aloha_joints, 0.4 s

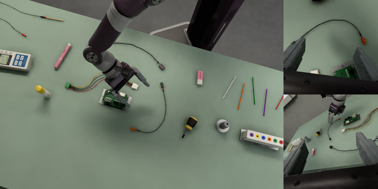R joints 1 3 83 91 -75 -77 -152, 340 18 242, 27 94 -22, 84 -34 -41, 94. L joints 11 62 39 39 134 -71 131, 450 421 98, -42 60 -68, 87 47 -12, 94. Torso joints 853. Camera 511 646 924, -9 -25 -96, -95 31 1
[0.200, 1.089, 0.672, 0.678, 2.347, -1.231, 2.294, 1.00, 0.010, 0.052, 1.456, 1.585, -1.307, -1.338, -2.660, 1.00, 0.853]

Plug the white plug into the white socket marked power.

[0.111, 1.201, 0.459, 0.751, 2.551, -1.356, 2.598, 1.00, 0.010, 0.038, 1.479, 1.567, -1.310, -1.337, -2.651, 1.00, 0.854]
